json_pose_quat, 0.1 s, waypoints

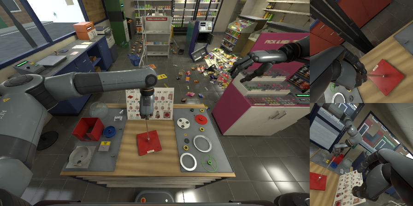R 519 -360 573, 8 40 -91, 17 90 40, 35, tips 17 21 124, 26 72 125, 6 72 124, -13 41 67. L 482 51 366, 32 0 -95, 95 2 32, 0, tips 19 -44 122, 24 -57 124, 6 -48 123, -14 -42 57. Base. Head 0 46. Camera 132 1 812, 70 0 -72, 0 -100 0
{"right": {"position": [0.519, -0.360, 0.573], "rotation": [0.022, 0.093, 0.974, 0.205], "gripper": 0.035, "thumb": [0.017, 0.021, 0.124], "index": [0.026, 0.072, 0.125], "middle": [0.006, 0.072, 0.124], "ring": [-0.013, 0.041, 0.067]}, "left": {"position": [0.482, 0.051, 0.366], "rotation": [0.114, 0.693, 0.703, 0.112], "gripper": 0.000, "thumb": [0.019, -0.044, 0.122], "index": [0.024, -0.057, 0.124], "middle": [0.006, -0.048, 0.123], "ring": [-0.014, -0.042, 0.057]}, "base": [0.000, 0.000, 0.000], "head": [0.000, 0.802]}

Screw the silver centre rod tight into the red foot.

{"right": {"position": [0.518, -0.360, 0.573], "rotation": [0.016, 0.098, 0.974, 0.204], "thumb": [0.017, 0.020, 0.124]}, "left": {"position": [0.479, 0.049, 0.366], "rotation": [0.124, 0.779, 0.607, 0.097], "gripper": 0.001, "thumb": [0.018, -0.049, 0.120], "index": [0.024, -0.054, 0.123], "middle": [0.006, -0.046, 0.122], "ring": [-0.013, -0.042, 0.057]}}
